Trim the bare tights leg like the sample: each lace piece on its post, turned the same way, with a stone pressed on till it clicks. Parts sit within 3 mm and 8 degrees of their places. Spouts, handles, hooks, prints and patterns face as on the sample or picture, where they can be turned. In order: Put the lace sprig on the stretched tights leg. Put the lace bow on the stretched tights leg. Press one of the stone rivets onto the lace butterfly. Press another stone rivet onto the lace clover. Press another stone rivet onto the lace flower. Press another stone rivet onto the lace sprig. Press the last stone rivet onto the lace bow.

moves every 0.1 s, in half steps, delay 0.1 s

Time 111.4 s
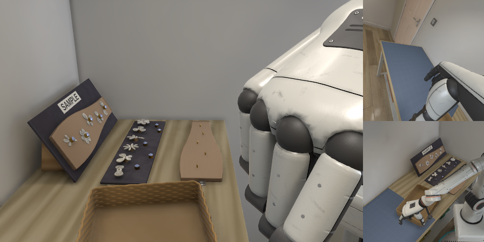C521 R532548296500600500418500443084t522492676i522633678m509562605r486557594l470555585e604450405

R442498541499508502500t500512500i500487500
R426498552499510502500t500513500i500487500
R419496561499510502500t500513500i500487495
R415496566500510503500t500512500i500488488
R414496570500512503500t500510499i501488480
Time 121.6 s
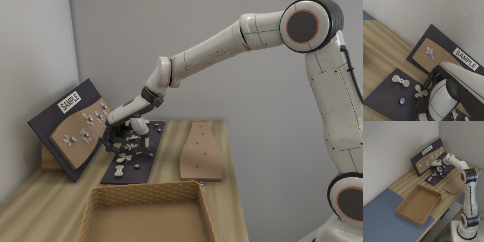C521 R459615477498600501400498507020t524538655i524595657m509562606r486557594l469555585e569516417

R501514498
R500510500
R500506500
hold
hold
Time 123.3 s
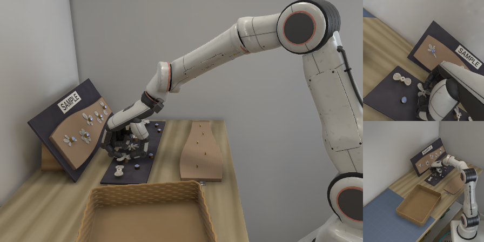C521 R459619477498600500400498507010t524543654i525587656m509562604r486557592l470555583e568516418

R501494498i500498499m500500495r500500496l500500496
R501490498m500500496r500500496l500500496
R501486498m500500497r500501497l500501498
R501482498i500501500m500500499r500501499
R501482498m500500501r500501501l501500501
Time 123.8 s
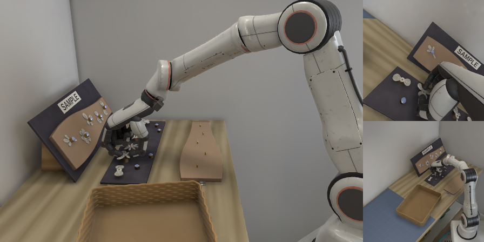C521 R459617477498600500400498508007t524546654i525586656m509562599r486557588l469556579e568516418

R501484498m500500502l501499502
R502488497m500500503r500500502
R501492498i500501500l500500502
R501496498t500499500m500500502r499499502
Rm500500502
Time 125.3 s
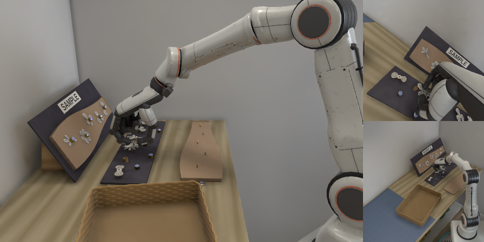C521 R467608481497600501401497510007t524546654i525586656m509562600r486558589l469556581e575513415

R586480539500508497500r500500502
R580484537500508497500m500500502l501500501
R565486531500508497500l500500501
R553488526500506497500r500500501
R538492517500504497500
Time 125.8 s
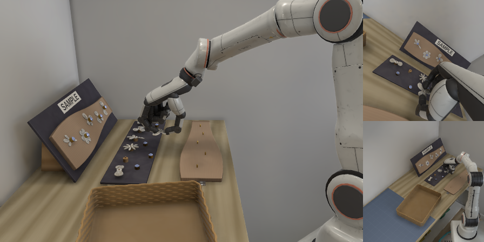C521 R488603491497600501402497518008t524545654i525588656m509561603r486558591l470556582e584510411

R524496511t500501500i500499500
R512496504m500500499r500500499l501500499
Rm500500498r500500498
R501498498l501500498
Rl500500499
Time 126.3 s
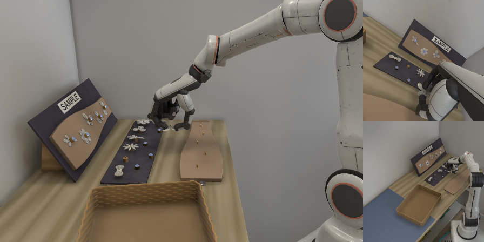C521 R494602494498600501402498520007t524546654i525587656m509562602r486558590l470556582e585510411

hold
R501500498500502500500t500499500m500500501r500500501l500500501
R504500501502504501500
R510498503502506501500i500501500m500500502r500500502l501500501
R516498505500510500500l501500501
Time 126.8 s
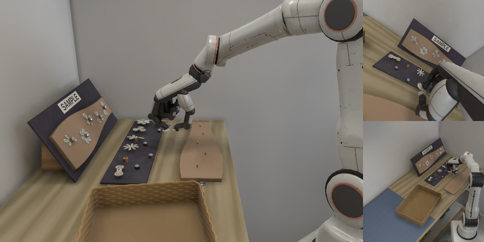C521 R494602494498600501402498521008t524545654i525587656m509561602r486558590l469556582e586510410

R521498509500514500500
R529498512500518500500l500500501
R535498514500524500500i500499500
R541498519501528498500t500501500
R545500520501530498500m500500499r500500499l501500499
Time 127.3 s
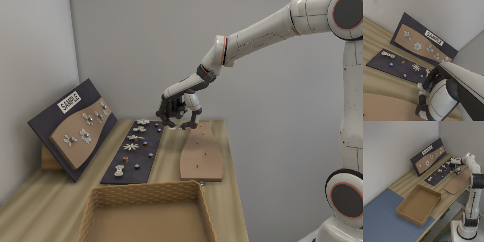C521 R501602497497600501407497536008t524545654i525588656m509561603r486558592l470556583e589509407

R546498523502530501500m500500498r500500498l501500498
R542498521503528500500
R538498517501526498500
R530500513501522498500
R523500510501516498500t500499500m500500501r500500501l500500501
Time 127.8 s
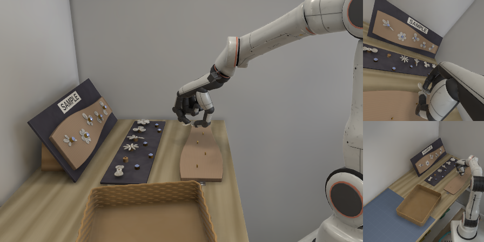C521 R512602503497600502420497559007t524546654i525587656m509561601r486558590l470556581e593508401

R518500506501512498500
R512498504m500500502
R506498502501504498500r500500501l500500501
hold
hold
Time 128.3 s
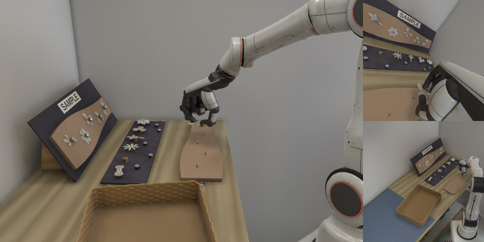C521 R517602506498600502426497567008t524545654i525587656m509561603r486557591l470556582e594508399

R500502497500498500500i499501500
R500506497r500500501
R500514500500498500500m499500501
R500520500500496500500
R500530500500492500500t500501500i500499500r499500500
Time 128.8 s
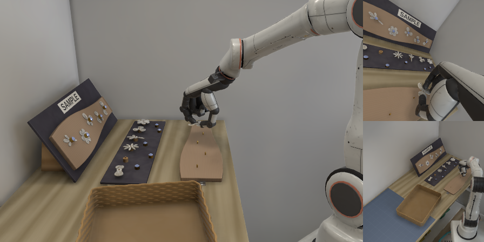C521 R517604506498600502425497567008t524545654i525588656m509561603r486557592l469556583e594508400

R500536500500492500500m500501499r499500499l501500499
R500540500499492502500m500501498r500500498
R498538499499492502500m500500498l501500498
R500534497l500500499
R501526498500498500500
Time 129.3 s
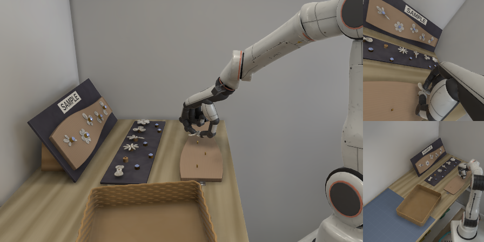C521 R517613506498600501421497561008t524546654i525587656m509562602r486557591l470556582e591508405

R501520498l500500501
R500514500t500499500m500500501r500500501
R500508497
R500506497
Rm500500501l501500501
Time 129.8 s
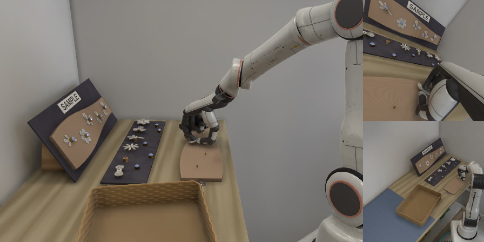C521 R517619506498600501420498560008t524545654i525587656m509561602r486557591l470556582e590509408

Rr500500501
hold
Rm500501501
Ri500501500
Rt500498501i500503500m500500501l500500501
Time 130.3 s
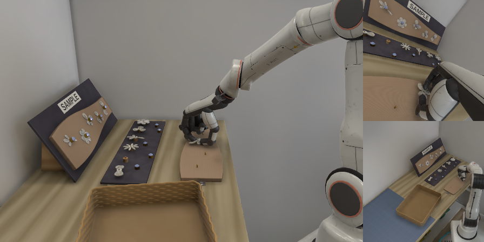C521 R517619506498600501420497560008t524545654i525587656m509561603r486557592l470556583e590509408

Rt499494501i499506500m500500502r500500501
Rt500492501i499508500r500500502l500500501
Rt500493500
hold
hold
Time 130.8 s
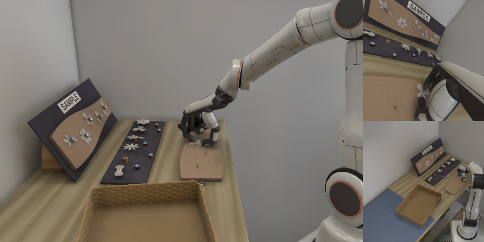C521 R517619506498600501420497560020t524538655i524596657m509562605r486557594l470556584e590509408

hold
hold
R500496500
R500492500
R501484498
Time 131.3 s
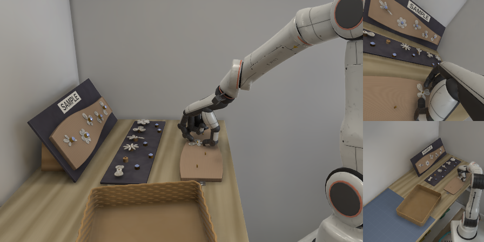C521 R517619506498600501420497560022t524536655i524596657m509562605r486557594l470556584e590509408

R502476497
R502474497
R502476497
R502482497
R501488496
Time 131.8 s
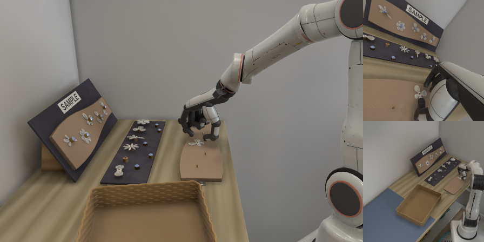C521 R517614506497600501420497560022t524536655i524596657m509562605r486557594l470556584e591508405

hold
hold
hold
R497492500t500508500i500495500
R494484501500504500500
R483482502501512498500i500495500
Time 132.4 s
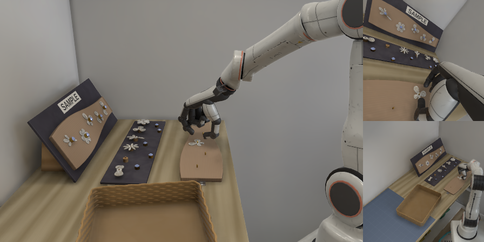C521 R517612505497600501420497560020t524538655i524595657m509562605r486557594l470556584e592508405

R472486503501518498500t500501500i500496500
R461492505498524499500
R455496505500528500500t500501500i500498500
R449498506501530498500t500499499i500497499r500500499
R451498507503530500500t500499500i500499500r499500500
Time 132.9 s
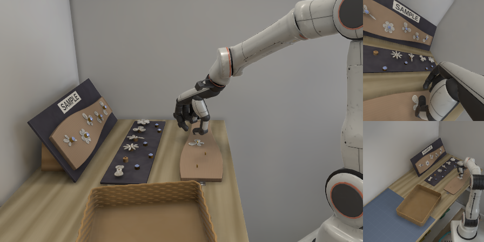C521 R509609507499600500433499574011t524543655i525590657m509562605r486557594l470556584e589509405

R451498507503530500500t500501500
R449498506502532501500
R445498508502534501500
R443498508503538500500
R440498509503538500500
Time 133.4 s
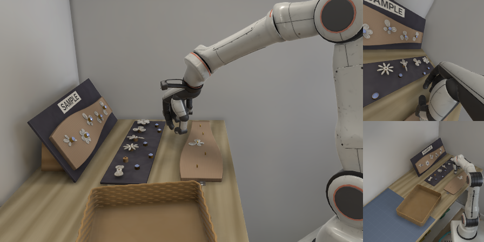C521 R495609510499600501457499590010t524544655i525589657m509562605r485557594l470556584e581511410

R437498509503538500500
R437498509503538500500
R438498507502538501500
R438500507502538501500
R440502509500536500500
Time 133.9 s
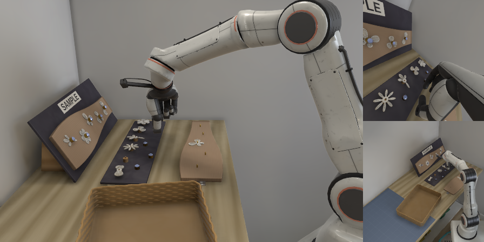C521 R479609512499600502492497600010t524545655i525589657m509562605r485557594l470556584e566517418

R444502507500534500500
R455506505500528500500
R465512503501522498500
R479516501501512498500
R490516500502506501500
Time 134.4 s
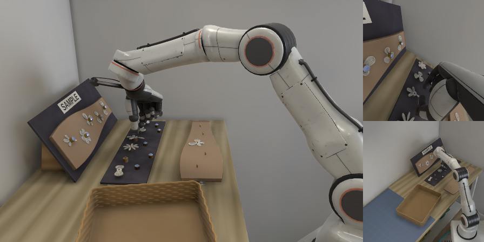C521 R465611515500600502522498598010t524545655i525589657m509562605r485557594l470556584e548529425

R500510500
hold
hold
hold
hold
hold
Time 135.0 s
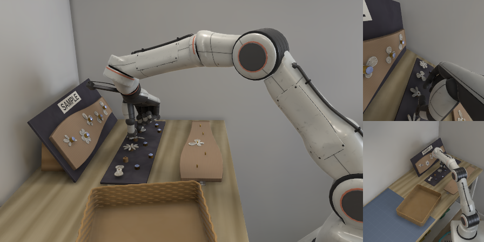C521 R463613515500600503525497597010t524545655i525589657m509562605r485557594l470556584e546531425

R502498501
hold
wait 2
R501500498
R501502498500498500500
R500508500500496500500
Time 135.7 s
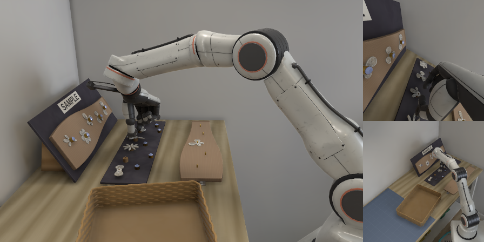C521 R463613515500600503524497597010t524545655i525589657m509562605r485557594l470556584e546531425

R502514501500496500500
R502518501
R502516501
R502510501
R501506498
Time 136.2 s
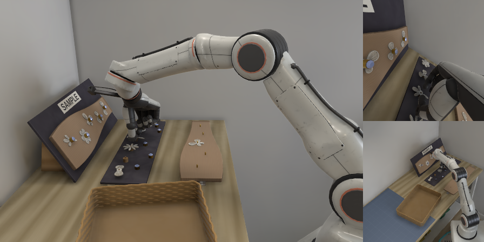C521 R463618515500600503522497597010t524545655i525589657m509562605r485557594l470556584e546531426

hold
hold
hold
Rt500504500i501494500
hold
Rt500504500i501494500
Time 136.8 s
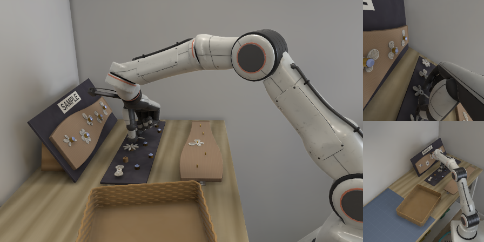C521 R463618515500600503522497597006t524546655i525586657m509562605r485557594l470556584e546531426

Rt500503500i500495500
Rt500503500
Rt500503500
Rt500504500
Rt500501499i500497498m500500499r500500499
Rm500500497r500500497l500500497
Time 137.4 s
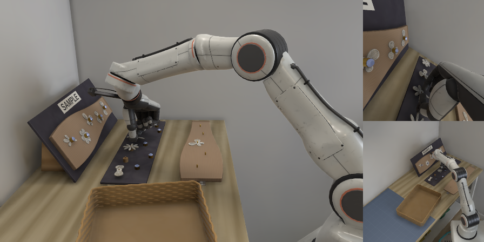C521 R463618515500600503522497597000t524551655i526581657m509562605r485557594l470556584e546531426

R502496501t501501499i501496499m500500496r500500496
Rm500500496r500500496l501501496
R501492498m500500497r500501497
R501492498i500498499
R501490498m500500499
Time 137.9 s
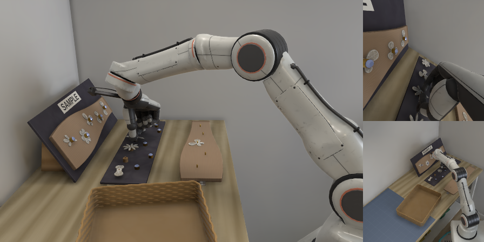C521 R463618516500600503522497597000t525552654i526578657m509562600r486557589l470557580e546531426

R501488498
R501482498
R501480498i500499500m500500501r500500501l500499501
R501484498t499501500m500500502l500499502
R501490498m500500503r500500502
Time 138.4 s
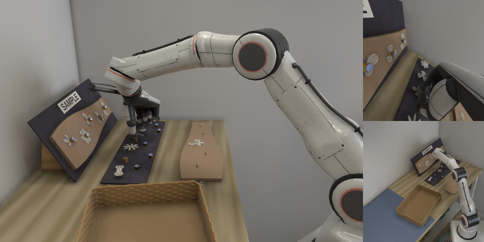C521 R463614515500600503522497597000t525552654i526578657m509562599r486558589l470557580e547531425

Rl501500502
Rr500500502
Rm499500502
hold
R501494498500498500500l500500501
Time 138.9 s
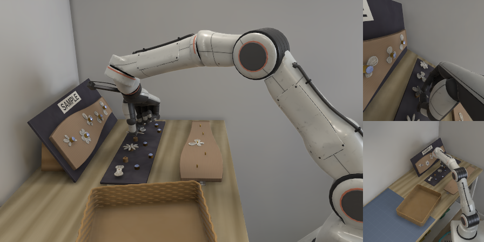C521 R463613515500600503522497597000t524552655i526578657m509561603r486557592l470556582e547531425

R501490498
R508484493499496502500t501500500
R515482487499492502500r500500501
R523482480500486500500
R529488472500480500500
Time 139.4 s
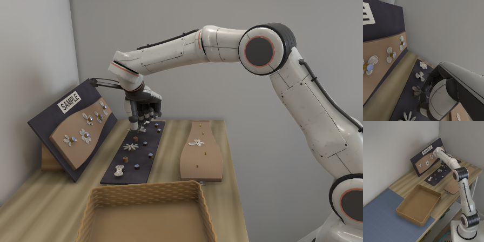C521 R465610514499600502517498598000t525552655i526578657m509561603r486557592l470556583e550528424

R537494466500476500500
R546496457500472500500m500501501
R550496453500468500500
R552498450498464499500
R555498449498464499500
